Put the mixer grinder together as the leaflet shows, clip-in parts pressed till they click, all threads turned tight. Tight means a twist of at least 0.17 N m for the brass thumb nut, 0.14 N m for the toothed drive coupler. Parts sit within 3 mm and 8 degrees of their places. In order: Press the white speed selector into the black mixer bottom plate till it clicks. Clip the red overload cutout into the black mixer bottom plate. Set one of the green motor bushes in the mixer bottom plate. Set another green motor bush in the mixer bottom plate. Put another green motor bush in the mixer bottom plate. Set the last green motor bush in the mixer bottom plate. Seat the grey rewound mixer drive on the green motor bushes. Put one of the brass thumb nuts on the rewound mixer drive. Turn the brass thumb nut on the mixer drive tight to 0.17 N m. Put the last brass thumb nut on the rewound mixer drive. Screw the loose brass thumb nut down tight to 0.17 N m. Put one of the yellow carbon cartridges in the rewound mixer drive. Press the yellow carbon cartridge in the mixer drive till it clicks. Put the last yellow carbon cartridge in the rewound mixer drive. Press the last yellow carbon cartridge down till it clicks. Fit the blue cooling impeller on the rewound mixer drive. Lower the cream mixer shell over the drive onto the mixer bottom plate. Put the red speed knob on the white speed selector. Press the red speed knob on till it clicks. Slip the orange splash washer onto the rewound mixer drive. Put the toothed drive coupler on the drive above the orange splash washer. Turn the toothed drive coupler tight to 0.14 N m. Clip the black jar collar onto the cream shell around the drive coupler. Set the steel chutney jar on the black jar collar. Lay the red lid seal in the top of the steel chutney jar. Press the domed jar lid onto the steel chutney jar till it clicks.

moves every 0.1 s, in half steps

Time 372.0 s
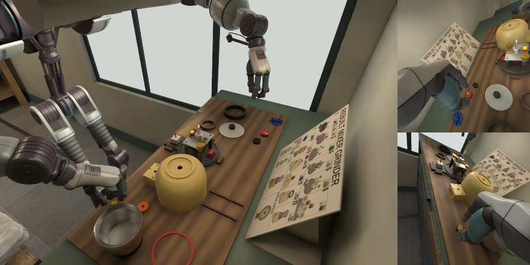C538 R431643351498600500595501530015t521533653i523583655m508554593e308539317 L553605453500600501472499596027t521466653i534419655m509418654e487529571

R499528502e513504498
R500512500
R500504500
hold
hold
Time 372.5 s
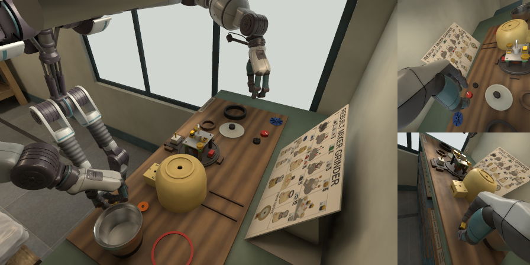C538 R431646351499600500595501530015t521533653i523583655m508554593e309540316 L553605453500600501472499596027t521466653i534419655m509418654e487529571

hold
Rt501504500i501495500
Rt500505500i501494500
Rt500505500i501493500
Rt500504500i501494500
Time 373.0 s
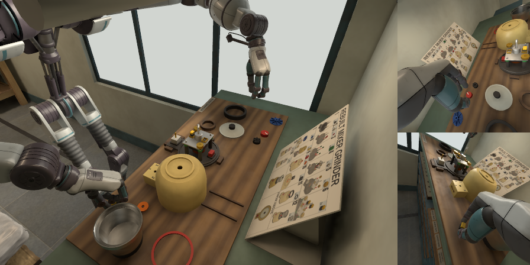C538 R431646351499600500595501530007t521538653i524576655m508554593e309540316 L553605453500600501472499596027t521466653i534419655m509418654e487529571

Rt500504500i501494500
Rt500504500i501494500
Rt500501500i500497499
Rt500505499i500494498m500500499
Rt501509497i501490496m500499496
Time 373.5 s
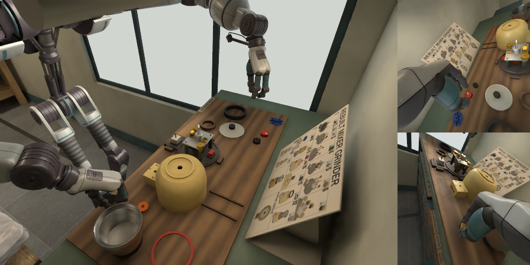C538 R430646351499600500595501530003t521540654i524572655m508554592e309540316 L553605453500600501472499596027t521466653i534419655m509418654e487529571

Rt501512496i502488496
R500490500m500500496
R500470500t501513497i502488497m500500496
R502442501t502512497i502488496m500500496
R502418501m500500496
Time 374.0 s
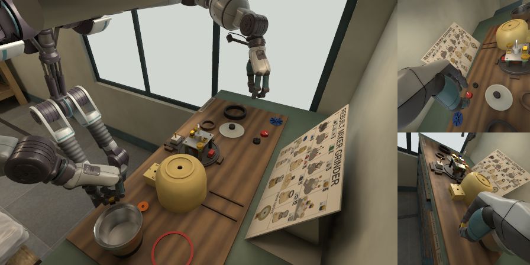C538 R431639351499600500595501530002t521541653i524572655m508554585e307538317 L553605453500600501472499596027t521466653i534419655m509418654e487529571

R504400505502498501500e473472503
R512386507500494500500m500500496e485468503
R528386520500490500500e507468499
R549396539502486501500m500500497e544468495
R571416558502480501500m500501498e578466491
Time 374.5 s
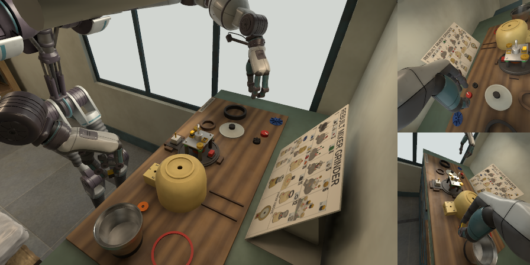C538 R437612356499600500593501537002t521541653i524572655m509554581e306531317 L553605453500600501472499596027t521466653i534419655m509418654e487529570

R588434568500476500500e607466493
R594454573500474500500m500502498e623472498
R598472578500472500500e627480502
R598488580500470500500e637492510
R599494581500468500500e637498517
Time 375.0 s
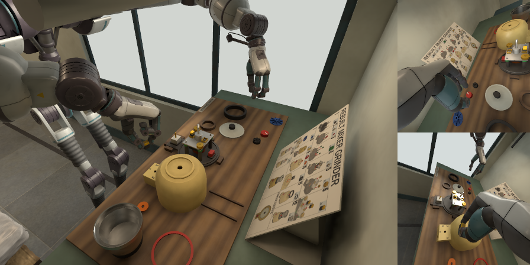C538 R461603375499600500581501559003t521541653i524572655m509556578e336525317 L553605453500600501472499596027t521466653i534419655m509418654e487529571

R599500581500468500500e638506524
R602502580501468498500e634510531
R602504580501470498500e632514539
R600506579501472498500e628518546
R596518579500474500500e622528552
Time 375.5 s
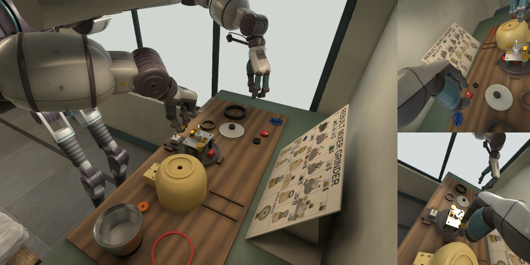C538 R486604395498600500563501578003t521541653i524572655m509556578e370527325 L553605453500600501472499596027t521466653i534419655m509418654e487529571

R593536575500478500500e615538557
R579554564501482498500e599546553
R558570548499484497500e574550544
R535570528499488497500e545548530
R516556512e521534516
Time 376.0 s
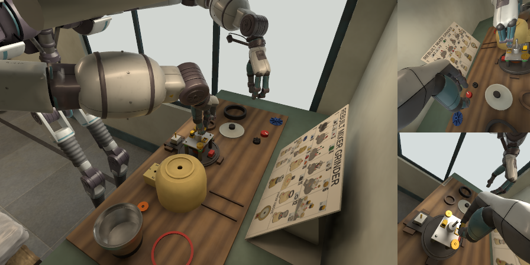C538 R502619408498600500550501586003t521541653i524572655m509556578e392539338 L554605453500600501472499596027t521466653i534419655m509418654e487529571

R503536499
R497524498
hold
hold
hold
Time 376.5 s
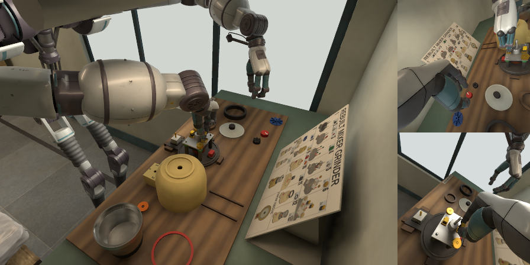C538 R502623408499600500551501586003t521541653i524572655m509556578e393541338 L553605453500600501472499596027t521466653i534419655m509418654e487529571

hold
hold
R497500496501510498500
R495500493501520498500
R495502493501516498500
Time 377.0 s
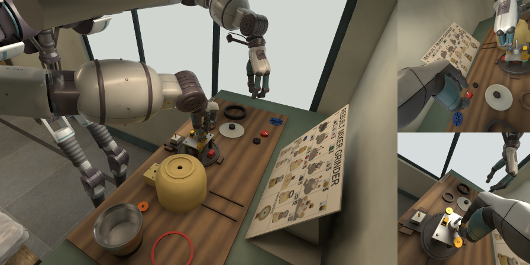C538 R501623408500600500558500582003t521541653i524572655m509556578e391540337 L553605453500600501472499596027t521466653i534419655m509418654e487529571

hold
hold
hold
hold
Rt503512497
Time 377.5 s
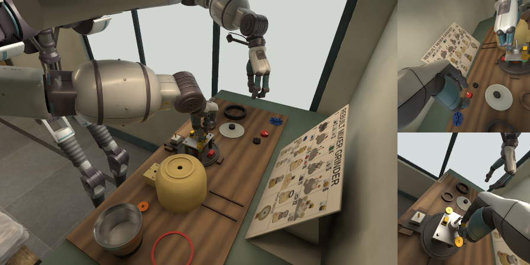C538 R501623407500600500558500581003t521541653i524572655m509556578e391540336 L553605453500600501472499596027t521466653i534419655m509418654e487529571

hold
R502502501500502500500
R503504502498506499500
R505506503497506501500
R503506502
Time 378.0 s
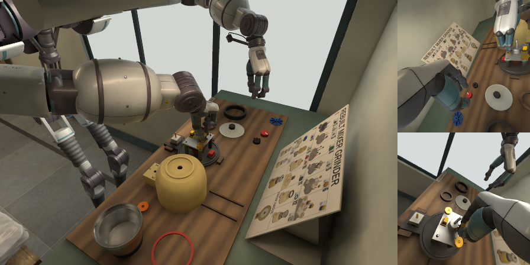C538 R502624408500600499561501580003t522541653i524571655m509556578e391539337 L553605453500600501472499596027t521466653i534419655m509418654e487529571

R502506501500502500500
R500506500
hold
R502504501
hold
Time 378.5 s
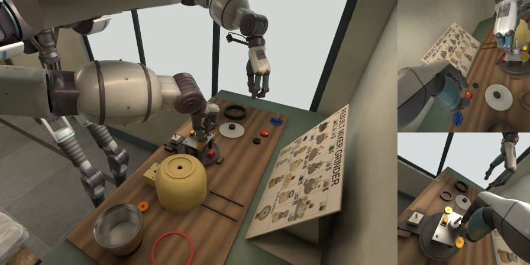C538 R502625408500600500561500579003t522541653i524571655m509556578e392540337 L553605453500600501472499596027t521466653i534419655m509418654e487529571

hold
hold
R502502501
hold
R502504501
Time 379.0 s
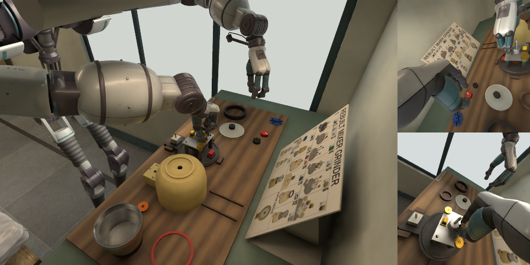C538 R502625408500600500561500579003t522540653i524571655m509556578e392540337 L553605453500600501472499596027t521466653i534419655m509418654e487529571

hold
hold
hold
R500500500
hold
R500498500
